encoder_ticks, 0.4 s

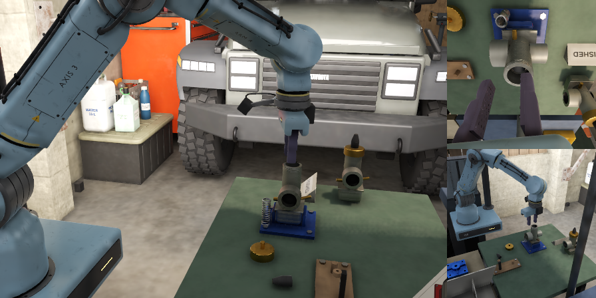R joints -14 33 26 87 -36 75 9, 531 276 1014, -1 0 -100, -22 98 0, 32. Torso joints 488. Camera 583 -531 1300, -21 92 -34, 97 23 0
1892,2428,2342,3038,1634,2900,2152,32,488

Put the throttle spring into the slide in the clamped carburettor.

1966,2418,2454,3078,1565,2934,1680,32,488
